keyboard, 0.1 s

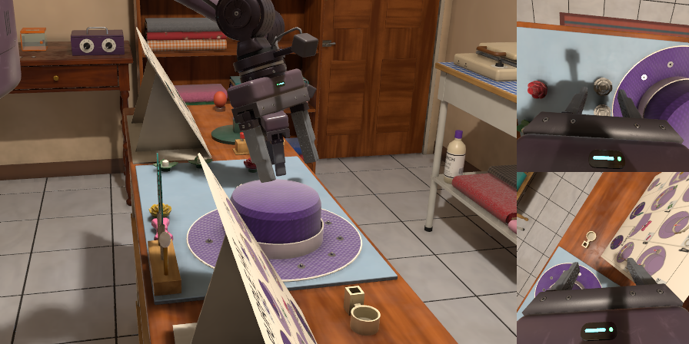R 48 304 828, 30 92 -24, -63 0 -77, 89. L 47 467 1263, 14 99 3, 21 0 -98, 57. Base. Camera 546, 1 36 93, 100 -2 0

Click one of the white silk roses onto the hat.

L> f4
